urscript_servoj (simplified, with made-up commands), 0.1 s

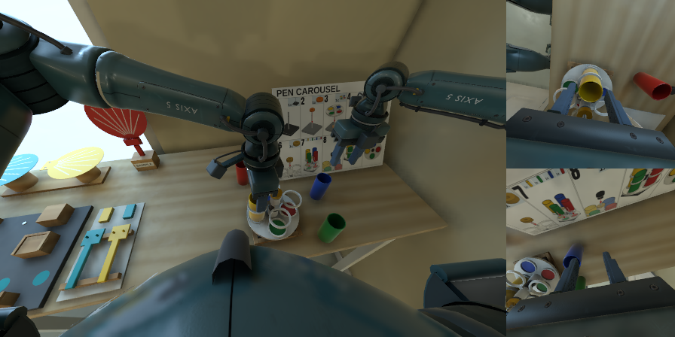R joints 107 62 -106 109 -82 87 -136, 428 -291 138, -1 1 -100, 4 -100 -1, 45. L joints 108 8 -104 107 -76 75 12, 337 -39 127, 0 1 -100, 99 10 0, 54. Torso joints 324. Base. Head -5 47. Camera 109 -7 471, 68 -6 -73, -9 -100 0
right: servoj([1.8751, 1.0801, -1.8570, 1.9057, -1.4301, 1.5116, -2.3814])
right: rq_move(151)
left: servoj([1.8877, 0.1319, -1.8088, 1.8755, -1.3224, 1.3076, 0.2047])
left: rq_move(130)
set_torso([0.324])
set_base([0.000, 0.000, 0.0000])
set_head([-0.0860, 0.8200])

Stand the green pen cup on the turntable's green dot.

right: servoj([1.8900, 1.0908, -1.8374, 2.0212, -1.3801, 1.5758, -2.3537])
right: rq_move(140)
left: servoj([1.9185, 0.2341, -1.7774, 1.9547, -1.2996, 1.3454, 0.0904])
set_head([-0.0843, 0.8194])
